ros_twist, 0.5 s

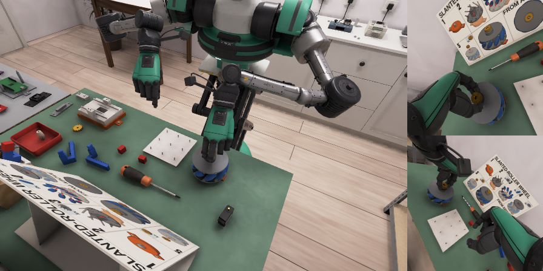R 455 -102 987, 0 1 -100, 91 42 0, 16, tips 15 25 125, 15 68 126, 6 44 74, -10 41 66, -21 39 59. L 514 114 914, 0 -1 -100, -98 -22 0, 25, tips 15 -26 125, 24 -65 126, 7 -68 126, -10 -40 66, -21 -39 59. Base. Camera 935 265 1408, -66 -28 -69, -42 91 4

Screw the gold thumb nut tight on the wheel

right_twist: {linear: {x: 0.000, y: 0.000, z: 0.000}, angular: {x: 0.00, y: 0.00, z: 0.00}}
right_gripper: {position: 0.016}
right_thumb: {thumb_x: 0.000, thumb_y: 0.000, thumb_z: 0.000}
right_index: {index_x: 0.000, index_y: 0.000, index_z: 0.000}
right_middle: {middle_x: 0.000, middle_y: 0.000, middle_z: 0.000}
right_ring: {ring_x: 0.000, ring_y: 0.000, ring_z: 0.000}
right_little: {little_x: 0.000, little_y: 0.000, little_z: 0.000}
left_twist: {linear: {x: 0.001, y: 0.001, z: 0.000}, angular: {x: 0.00, y: -0.01, z: 0.12}}
left_gripper: {position: 0.008}
left_thumb: {thumb_x: 0.003, thumb_y: -0.023, thumb_z: -0.009}
left_index: {index_x: -0.001, index_y: 0.007, index_z: -0.004}
left_middle: {middle_x: -0.001, middle_y: 0.007, middle_z: -0.004}
left_ring: {ring_x: 0.000, ring_y: 0.000, ring_z: -0.005}
left_little: {little_x: 0.002, little_y: 0.000, little_z: -0.007}
cmd_vel: {linear: {x: 0.000, y: 0.000}, angular: {z: 0.000}}
